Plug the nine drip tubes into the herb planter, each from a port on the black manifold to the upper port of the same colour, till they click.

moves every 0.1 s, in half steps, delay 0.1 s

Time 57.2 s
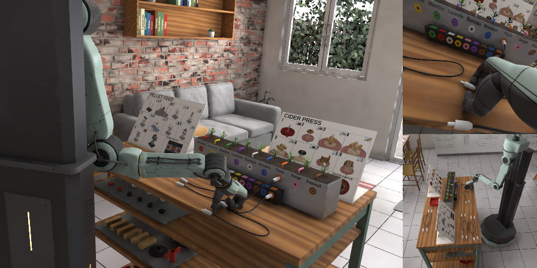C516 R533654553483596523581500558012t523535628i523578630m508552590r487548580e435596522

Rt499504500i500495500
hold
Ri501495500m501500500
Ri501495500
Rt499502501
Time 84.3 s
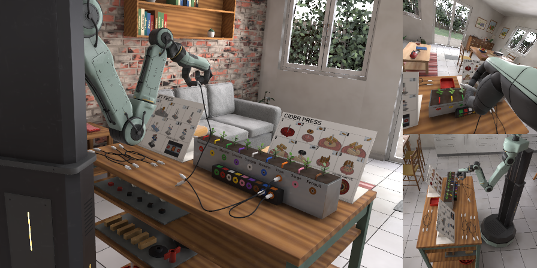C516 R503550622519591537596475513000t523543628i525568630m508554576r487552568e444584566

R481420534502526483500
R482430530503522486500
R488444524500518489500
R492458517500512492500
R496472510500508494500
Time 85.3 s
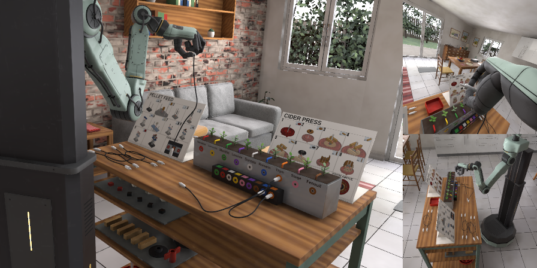C516 R499527630541586531591460489000t523542629i525568630m508554575r487552566e438573586

hold
hold
hold
hold
hold
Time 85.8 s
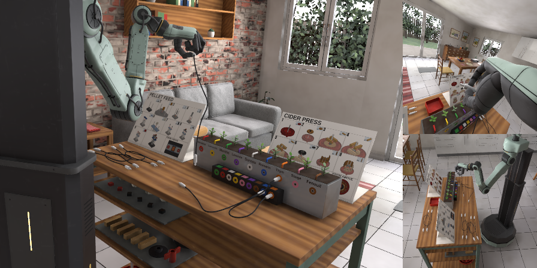C516 R499527630541586531591460489000t524542629i525568631m508554575r487553566e438573586

hold
hold
hold
hold
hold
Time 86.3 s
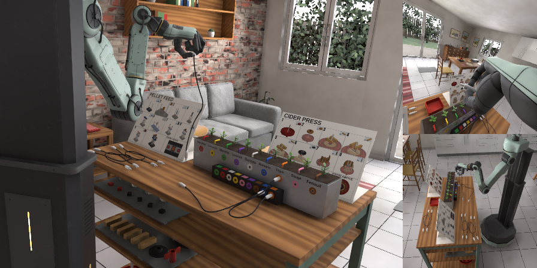C516 R499527630541586531591460489000t524542629i525568631m508554575r487553566e438573586

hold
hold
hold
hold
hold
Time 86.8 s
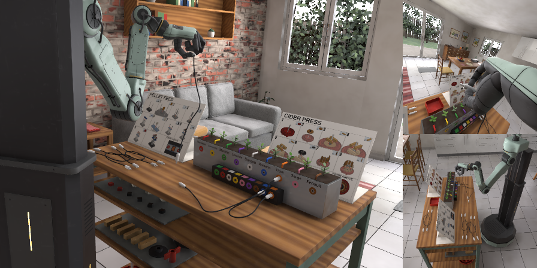C516 R499527630541586531591460489000t524542629i525568631m508554575r487553566e438573586

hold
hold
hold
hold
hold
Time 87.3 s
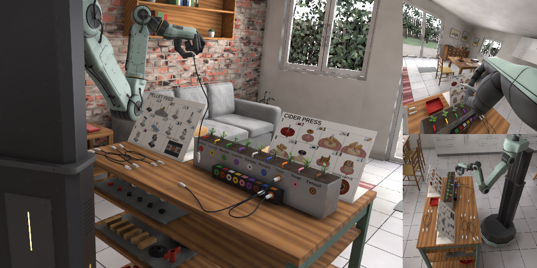C516 R499527630541586531591460489000t524542629i525568631m508554575r487553566e438573586

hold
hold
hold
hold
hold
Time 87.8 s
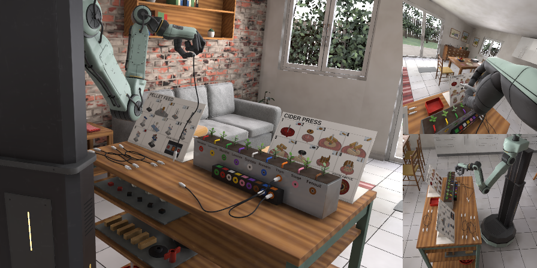C516 R499527630541586531591460489000t524542629i525568631m508554575r487553566e438573586

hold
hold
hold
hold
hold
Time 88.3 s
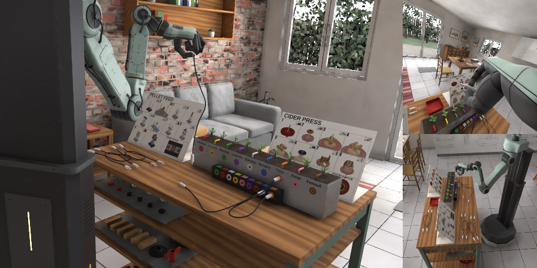C516 R499527630541586531591460489000t524542629i525568631m508554575r487553566e438573586

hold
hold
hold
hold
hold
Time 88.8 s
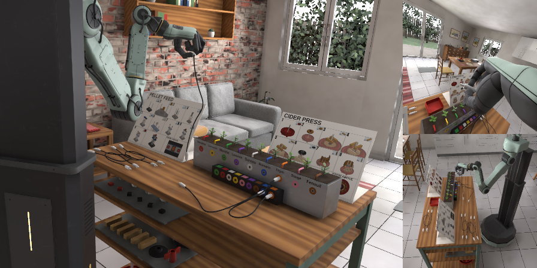C516 R499527630541586531591460489000t524542629i525568631m508554575r487553566e438573586

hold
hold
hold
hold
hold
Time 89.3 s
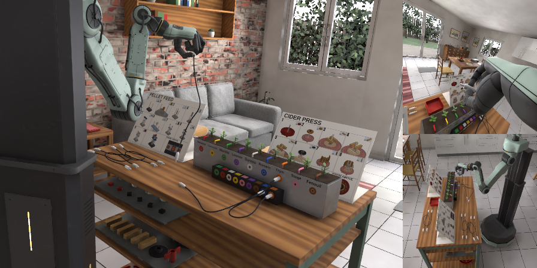C516 R499527630541586531591460489000t524542629i525568631m508554575r487553566e438573586

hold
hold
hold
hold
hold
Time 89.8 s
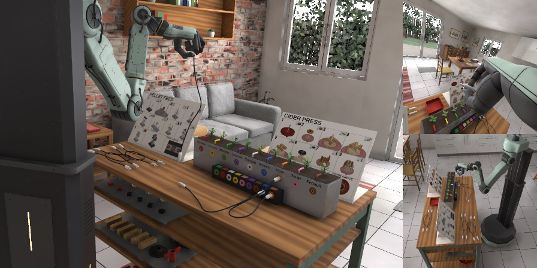C516 R499527630541586531591460489000t524542629i525568631m508554575r487553566e438573586

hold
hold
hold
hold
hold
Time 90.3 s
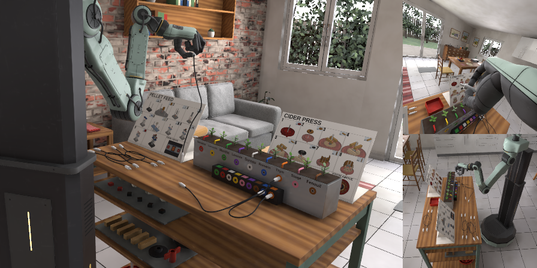C516 R499527630541586531591460489000t524542629i525568631m508554575r487553566e438573586

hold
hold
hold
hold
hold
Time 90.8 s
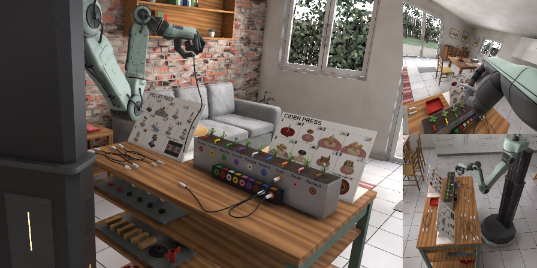C516 R499527630541586531591460489000t524542629i525568631m508554575r487553566e438573586

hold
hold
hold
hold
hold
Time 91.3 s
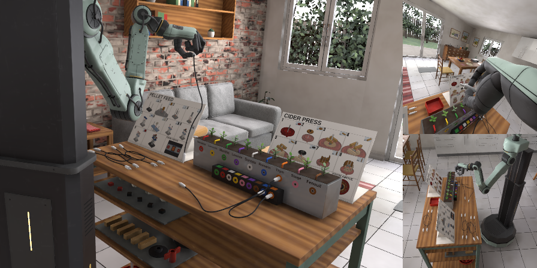C516 R499527630541586531591460489000t524542629i525568631m508554575r487553566e438573586

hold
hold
R489512492500504500500
R474526484499508499500
R468546478497512497500
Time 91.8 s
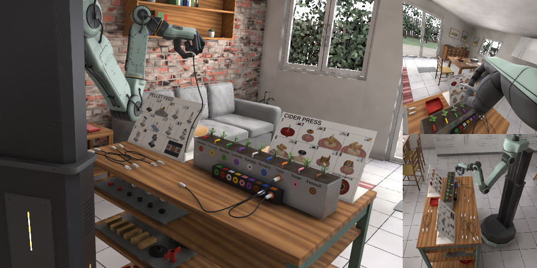C516 R497529629542586531591460487000t524542629i525568631m508554575r487553566e435575584

R471566475499516499500t501510496i501490494m500500501r500499501
R488584478499518501500t501509496i501491494
R511594480497520503500t502511495i502489493
R532596484499518504500t502513494i503488493
R544592486502516504500t502515493i503486492
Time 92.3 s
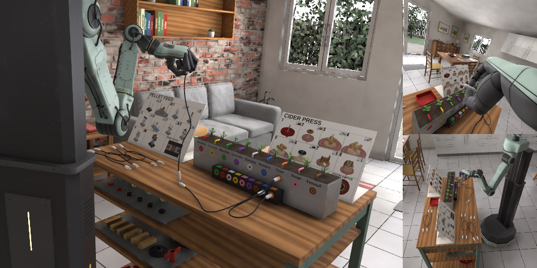C516 R495550623546586522588460473000t524542629i525567630m508554576r487552567e428587567

R551586485502514504500t502516492i502484490
R553582479502514504500t502518491i501482488
R554582469500514506500t503519490i503482488
R554578463499512504500
R553574454499514504500t503518490
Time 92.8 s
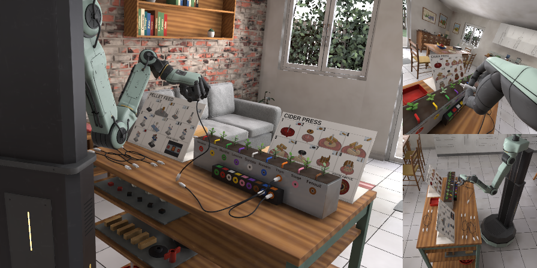C516 R510574616545588516585464461000t524543629i525567630m508554576r487552567e430592554

R548572447499514504500
R544570442497514506500
R544570440497516506500
R545572441497518506500
R548572447499518507500
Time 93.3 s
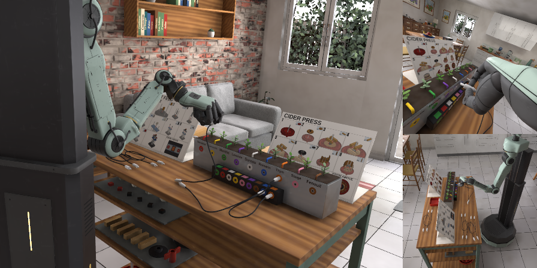C516 R523595601542591509580468450000t524543629i525567630m508554576r487552567e430595544

R550574454499520507500
R551578461499522507500
R554578463500522506500
R557576463502520504500
R557572458503516503500
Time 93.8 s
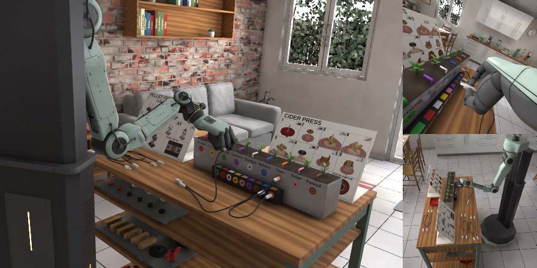C516 R537617588536593501571473435000t524543629i525567630m508554576r487552567e436594544

R557568452501514501500
R557564446503512500500
R554562444503510500500
R547558448501506499500
R540554461501504499500
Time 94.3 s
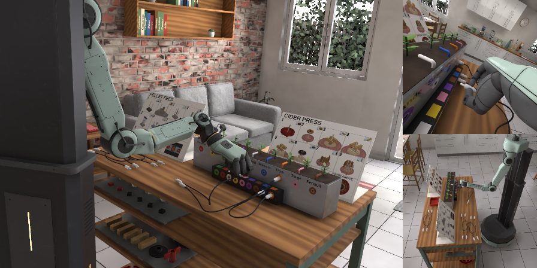C516 R553636574534594499563476426000t524543629i525567630m508554576r487552567e442592543

R525546482
R514536500
R507522507
R504510507t501518491i504481487
R504504504t501516492i504483488
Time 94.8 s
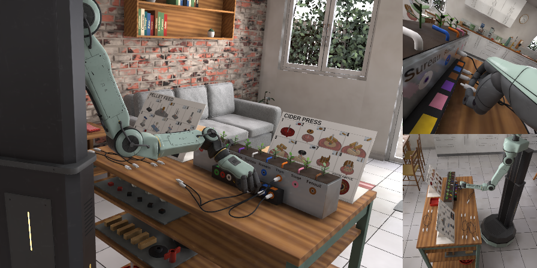C516 R558647571534594498562476425000t524543629i525567630m508554576r487552567e445591544

Rt501512495i503486491m500500499r500501499
Rt501507497i502490494
hold
hold
Rm500500501r500499501
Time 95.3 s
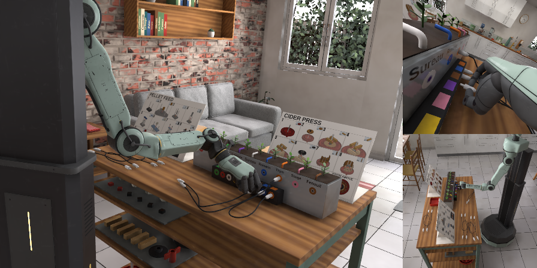C516 R558647571535594499562476425000t524542629i525567630m508554575r487553566e446591544

hold
hold
hold
R503498503500494500500
R507496504499490501500
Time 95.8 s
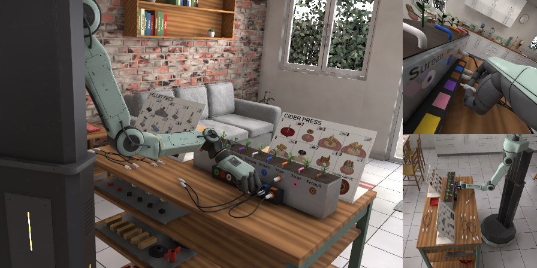C516 R558647572535594499562476426000t524542629i525567630m508554576r487552567e446591544

R509496505499492501500
R509498508
hold
R503500503t501509496
Rt501511495i502488492
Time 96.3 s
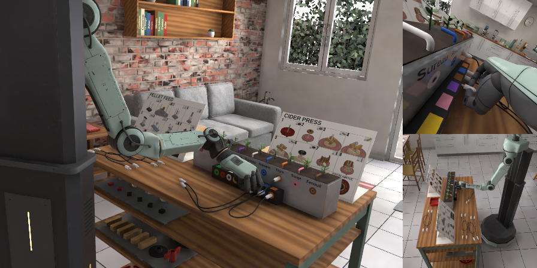C516 R560647573534594500566476429000t523542629i525567630m508554576r487552567e446591544

Rt502513494i503486491
Rt502515493i503485490
Rt502517492i504483489
Rt502518491i504482488
Ri503481487
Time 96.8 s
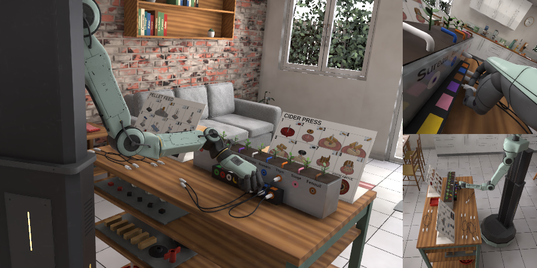C516 R560647573534594500566476429000t523543629i525567630m508554576r487552567e446591544

Rt503516492i504483488
Rt503518491i504481487
hold
hold
hold
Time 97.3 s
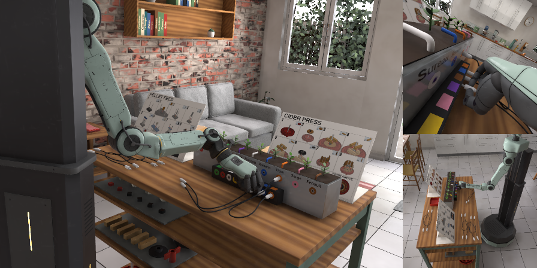C516 R560647573534594500566476429000t523543629i525567630m508554576r487552567e446591544

hold
hold
R506500508500508500500
R512500514500516500500
R515498517500516500500
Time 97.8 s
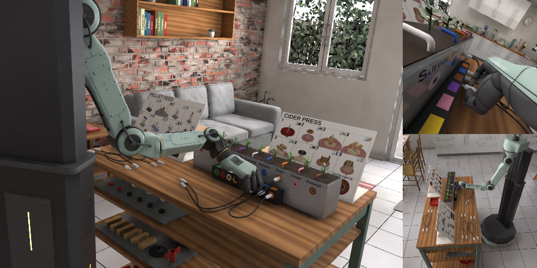C516 R560647573534594499563476426000t523543629i525567630m508554576r487552567e449589547

R515498517500514500500
R514498514
R514498514
hold
R507498507
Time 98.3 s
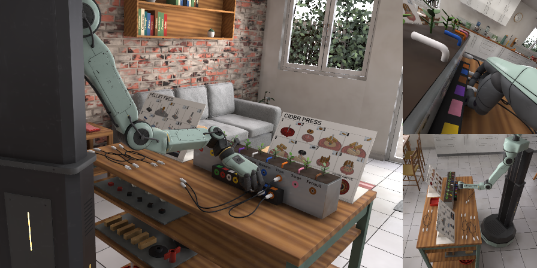C516 R562647575534594495557476421000t520543628i525568631m508554576r487552567e453587550

R501498501500492500500
R496498493500486500500
R496498493500490500500
Rt504516493i503483488
Rt504518491i504481486
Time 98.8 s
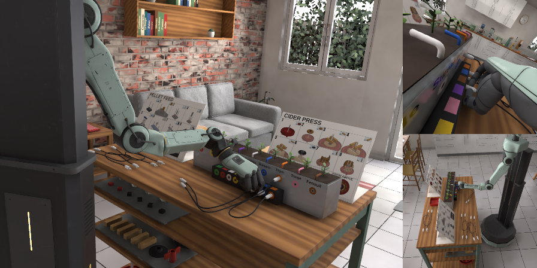C516 R562647575534594498562476426000t522543629i525567631m508554576r487552567e450589547

hold
R498500496t502514494i502485490
R498500496t501505498i501495497
Rt500499500i501500500
Ri500501500
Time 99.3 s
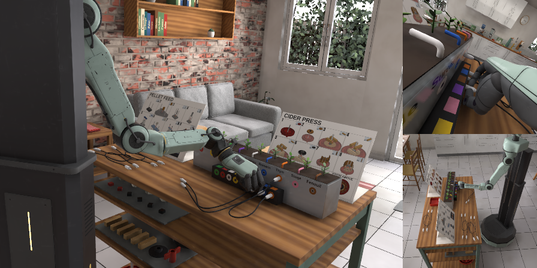C516 R561647574534594498562476426000t523542629i525568631m508554576r487552567e450589547

Ri500501500
Rt500500499i500501500
Rt500498500i500503500
R499500501t499493501i499509500m500499504r500499503
R499500501t499491501i498509500m500498508r500499506
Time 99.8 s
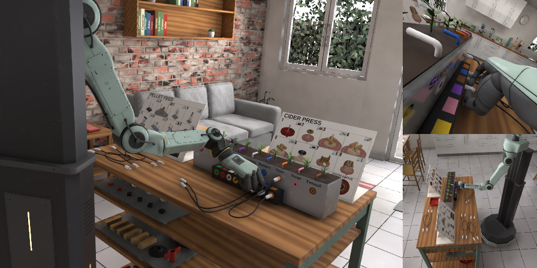C516 R561647574534594498562476425007t523538630i525573631m508554577r487551568e449589547

Rt499495499m500498509r500499506
Rt500500499m500500507r500499507
Rt500502499i499501500m500500506r500499506
Rr500498505
hold
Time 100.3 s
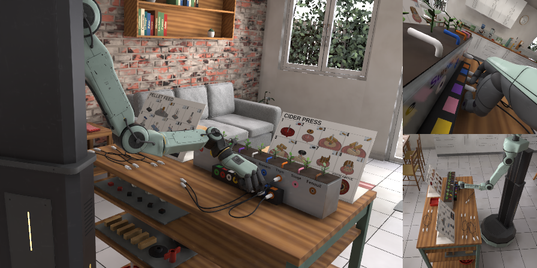C516 R561647574534594498562476425012t522534629i523578631m508552589r487549579e449589547

R499498499
R493484499
R487466499500498500500
R477448500501490501500
R468440502503480503500
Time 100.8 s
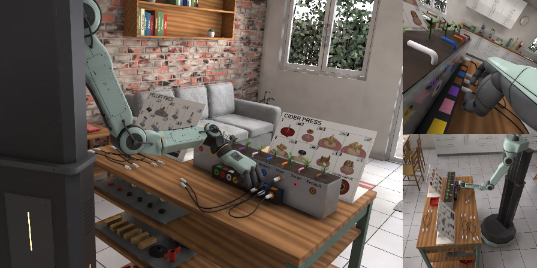C516 R558640574534594500565476427012t522534629i523579631m508552589r487548580e445591544

R454452511506468503500
R438470521509456505500
R426492528509450505500
R419510530506448506500
R419518527507448507500
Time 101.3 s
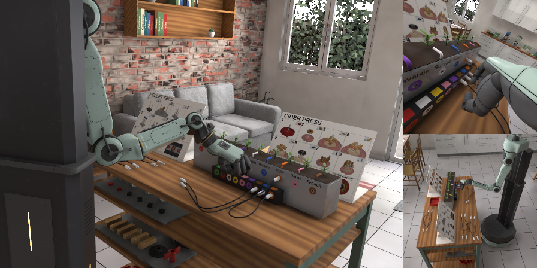C516 R540633581526595517589483458012t522534629i523579631m508552589r487548580e426597531

R421518524509450508500
R423518523506448508500
R424516521504448510500
R427514524504448510500
R428516526503450508500
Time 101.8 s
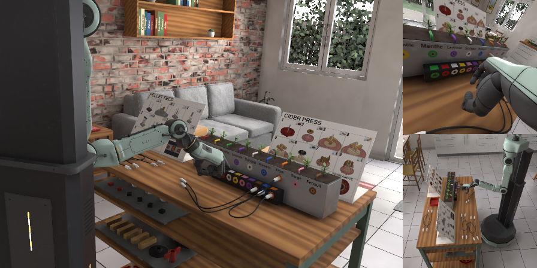C516 R518638587506596529600492505012t522534629i523579631m508552589r487548580e411598521

R428518528502450510500
R430518530500452508500
R441516527499460507500
R452514521499468507500
R468510516499478507500
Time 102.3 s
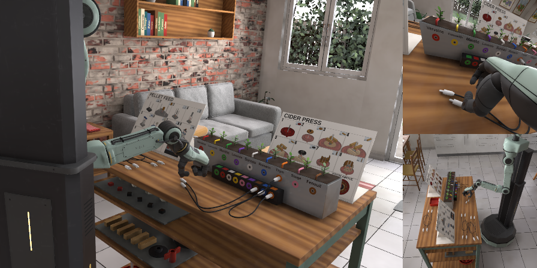C516 R500642594489596527590498544012t522534629i523579631m508552589r487548580e407597518

R479508510499486504500
R490504504
hold
hold
hold
R495510514498500496500
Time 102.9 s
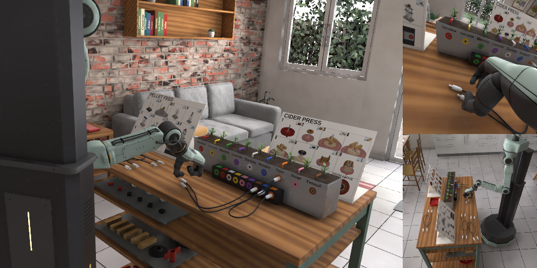C516 R497643595486596525587500549012t522534629i523579631m508552589r487548580e407597518

R489522526498500493500
R484532534498502490500
R485536536498504487500
R489536523
R493532507
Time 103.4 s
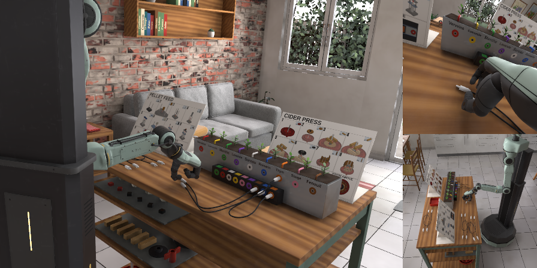C516 R494650603494597523588494548012t522534629i523579631m508552589r487548580e407597516

R493524496501500499500
R491516495
R493510496
hold
hold
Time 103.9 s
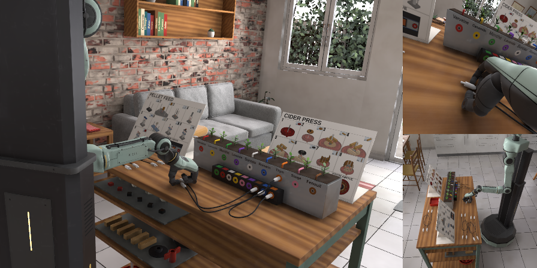C516 R492654602495597524588493548010t523537627i523579631m508552589r487548580e406597515

Rt499497502
Rt499498502i500498500
Rt500502502i501495500
Ri501495500
Rt500502501i501495500
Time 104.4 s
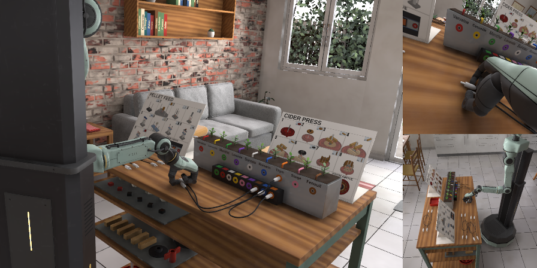C516 R492654602495597524588493548007t523538627i524575631m508552589r487548580e405597515

Ri500495500
Rt499502501i500495500
Ri500495500
R500506500t500502501i501495500
Rt500501500i501497498
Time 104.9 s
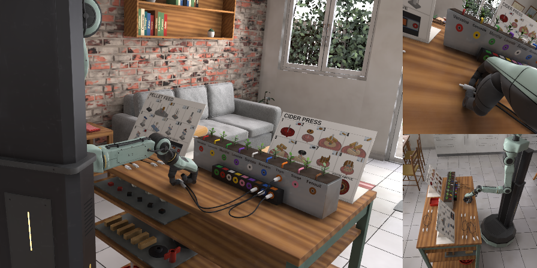C516 R492654602495597524588493548002t523540628i524569631m508552589r487548580e405597515

Rt501509496i502491494m500500497r500501497
Rt501516492i503485490m500500496r500500496
Rt502517492i503484490m500500496
Rt502518492i504483491m500500496r500500497
Rm500500496r500500497
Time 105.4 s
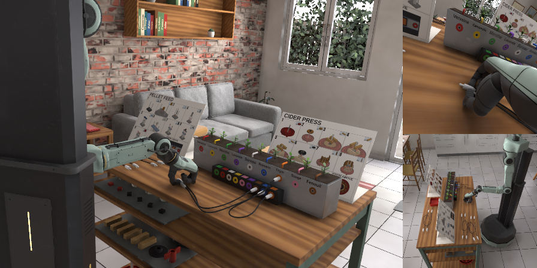C516 R492655602495597524588493548000t523541627i525566629m508552585r487548576e405597515

Rm500500496r500500497
Rm500500496r500501497
Rt502518491m500500496r500501497
R499504501
R499488501m500501498r500501497
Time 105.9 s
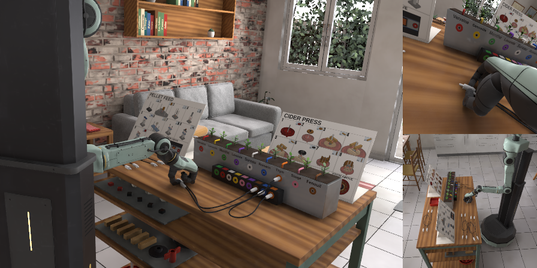C516 R492654602495597524588493548000t523541627i525566630m508552578r487549571e405597515

R504470501500502500500
R528456499500506500500t501515493i503487493m500501498r500501498
R552452497500512500500t501511495i502491495m500501498r500501498
R572452494500518503500t500508496i501493496m500501498r500501498
R583454488500522503500r500501499
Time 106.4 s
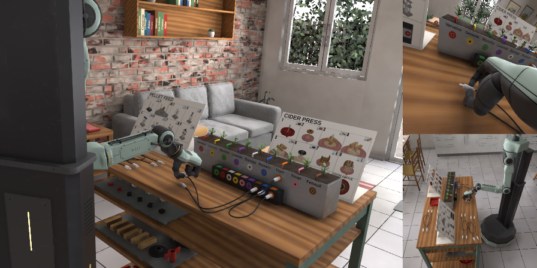C516 R500645602496597525591493542000t523541628i525566631m508554575r487551567e411598520

R587454481499524501500t501509496i502492496
R586454474499524501500m500500501
R583454466499524501500t501511495i502490495r500500501
R580456460499526501500t502513493i502488493
R577458454499526501500t502515492i502486492
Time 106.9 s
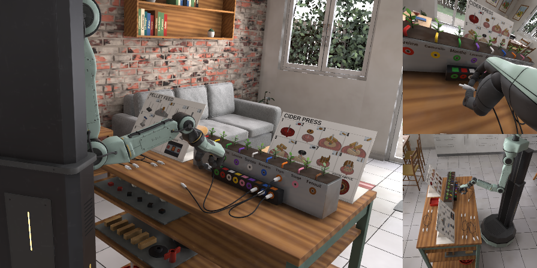C516 R524632595499597525598496520000t523541628i525567631m508554575r487552567e425597529

R574458449499526501500t502517491i502485491
R571458443499528501500t502519490i502484490
R568458441499528501500
R565460438499528501500
R565462435497530500500
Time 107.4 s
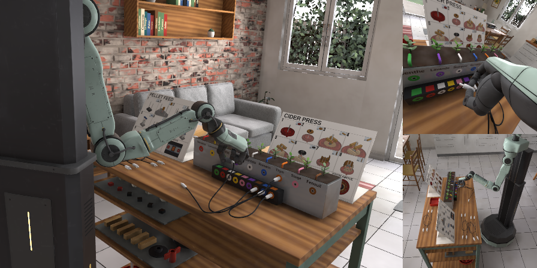C516 R544620580503597525600498494000t523542628i525566630m508554576r487552567e438595532

R564466434497530500500
R564474431500532500500
R568484429500532500500
R569492431497532500500
R571504435497534500500
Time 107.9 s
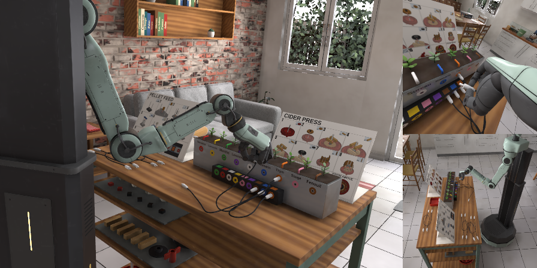C516 R564613561510597523593499464000t523542628i525566630m508554576r487552567e453590533

R574516440499534501500
R578524445499532501500
R578530450497532500500
R574534457497530500500
R574532466499528499500
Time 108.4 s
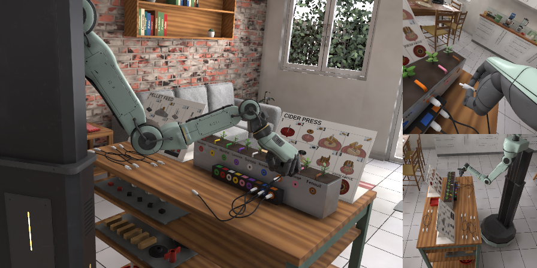C516 R585619545514597519578501437000t523542628i525566630m508554576r487552567e470581534

R566534475499524499500
R556538482497520497500
R541538492498512496500
R521536504500504497500
R506530508
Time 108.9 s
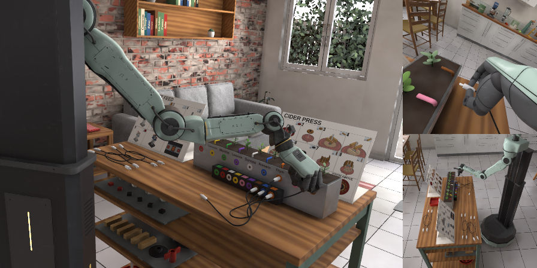C516 R601629539517597516565501424000t523542628i525566630m508554576r487552567e483571535

R503518508499500499500
R503506506t502517491i503486492
Rt502512494i502490495m500500499r500501499
Rt501508496i501494497
hold
